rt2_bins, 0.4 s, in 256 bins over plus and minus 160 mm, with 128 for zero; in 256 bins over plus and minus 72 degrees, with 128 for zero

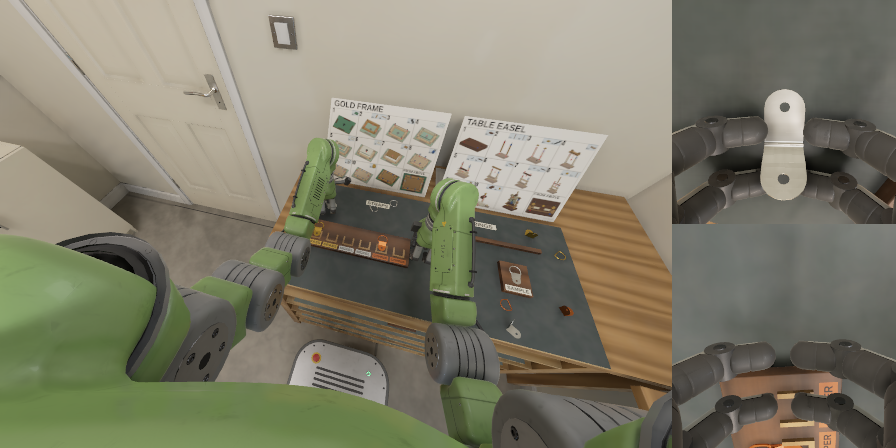R 479 -152 875, 0 0 -100, -100 4 0, 8, tips 18 -12 130, 18 12 130, -18 12 131, -18 -12 131. L 609 187 829, 0 0 -100, -91 -41 0, 20, tips 18 18 130, 18 -17 131, -18 -15 130, -18 15 130. Base. Camera 103 18 1505, 54 14 -83, 25 -97 0

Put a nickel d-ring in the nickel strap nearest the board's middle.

0 128 128 128 128 128 128 239 128 128 128 128 128 128 128 128 128 128 128 128 128 127 131 128 128 128 248 128 123 126 128 135 125 128 134 125 128 122 125 128 128 128
